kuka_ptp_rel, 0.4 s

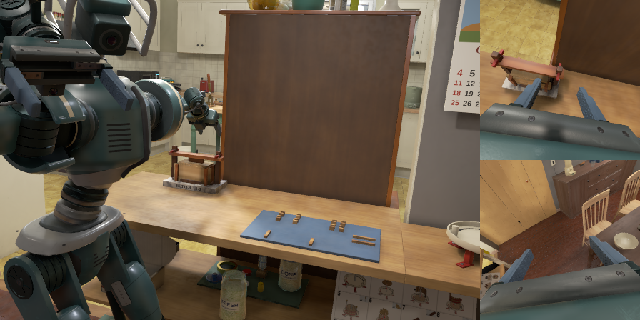R joints 72 107 -20 141 -97 88 61, 325 -408 1271, 80 -34 -50, -40 -91 -2, 110. L joints -52 25 95 136 -144 101 46, 41 648 1067, 0 73 -68, 100 1 0, 70. Torso joints 413. Base. Camera 686 -831 1324, -32 92 -22, 94 34 5

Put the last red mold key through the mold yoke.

END
